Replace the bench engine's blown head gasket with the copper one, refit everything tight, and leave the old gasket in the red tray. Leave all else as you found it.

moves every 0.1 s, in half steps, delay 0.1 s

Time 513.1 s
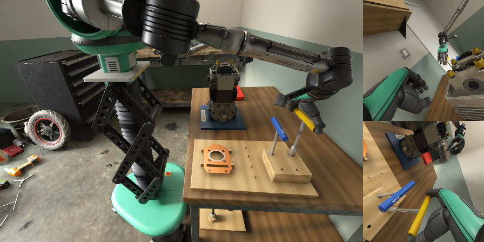C531 R593572362546589503495499600096t523491620i522617619m505620624r485630611l466615594e496504341 L577551467528580447466560573016t515469624i521438625m504438625r488437622l472435609e478549520

R498546500
R500538500
R498524500
hold
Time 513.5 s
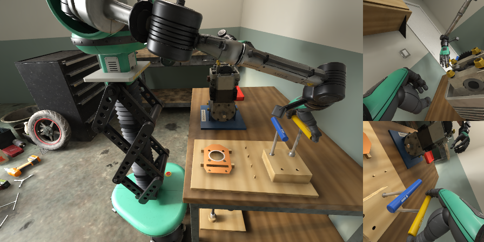C531 R593581362546589503495499600096t523491620i522617619m505620624r485630611l466615594e498509345 L577551467527580447466559573016t515469624i521438625m504438625r488437622l472435609e478549520

R498500500
hold
R500500500
hold
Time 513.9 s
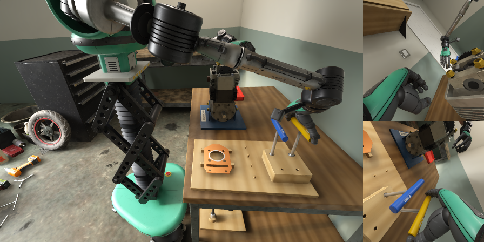C531 R593581362546589503495499600096t523491620i522617619m505620624r485630611l466615594e498509345 L577551467528580447466560573016t515469624i521438625m504438625r488437622l472435609e478549520

Rt499497502m500515493
Rt504497502m501519490
Rt508497501m501519489
Rt502498500m500510494
R500500500t491500500m499500501
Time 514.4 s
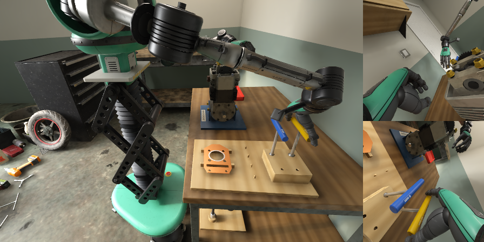C531 R593581362546589503495499600096t528488622i522617619m505639614r485630611l466615594e498509345 L577551467528580447466560573016t515469624i521438625m504438625r488437622l472435609e478549520

Rt487501500m499495503
Rt490502500m499495503
hold
Rm500499501
